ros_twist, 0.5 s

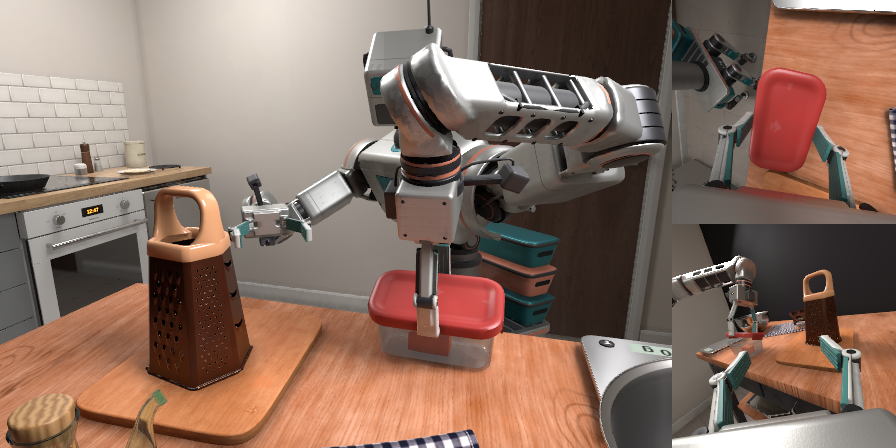R 647 247 108, 17 98 0, 98 -17 0, 115. L 527 570 89, -25 -25 -94, 67 66 -35, 97. Camera 863 1011 315, -40 -89 -23, -91 41 -2

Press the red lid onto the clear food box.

right_twist: {linear: {x: 0.000, y: 0.000, z: 0.000}, angular: {x: 0.00, y: 0.00, z: 0.00}}
right_gripper: {position: 0.115}
left_twist: {linear: {x: -0.018, y: -0.016, z: -0.008}, angular: {x: 0.11, y: -0.13, z: 0.00}}
left_gripper: {position: 0.087}
